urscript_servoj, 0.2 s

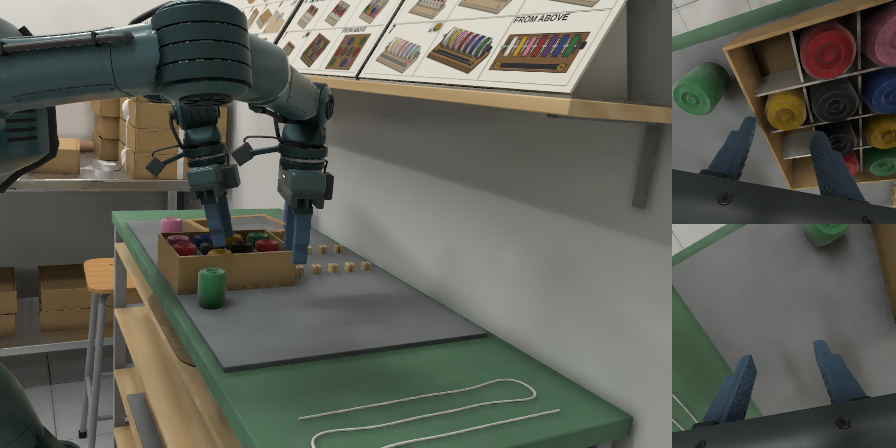R joints 103 27 -107 89 -77 79 -118, 496 -102 124, 0 1 -100, 5 100 1, 56. L joints 94 33 -99 119 -103 77 -111, 413 69 99, 24 -8 -97, 32 95 0, 52. Torso joints 387. Base. Camera 274 -961 369, 30 93 -22, 95 -29 9
servoj([1.7993, 0.4633, -1.8593, 1.5549, -1.3524, 1.3812, -2.0540]) # right
rq_move(125) # right
servoj([1.6472, 0.5737, -1.7248, 2.0723, -1.8052, 1.3469, -1.9306]) # left
rq_move(134) # left
set_torso([0.387])
set_base([0.000, 0.000, 0.0000])

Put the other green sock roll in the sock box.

servoj([1.8042, 0.4439, -1.8647, 1.6621, -1.3691, 1.3516, -1.8428]) # right
servoj([1.6692, 0.6114, -1.6947, 2.0099, -1.6930, 1.3885, -1.9712]) # left
rq_move(122) # left
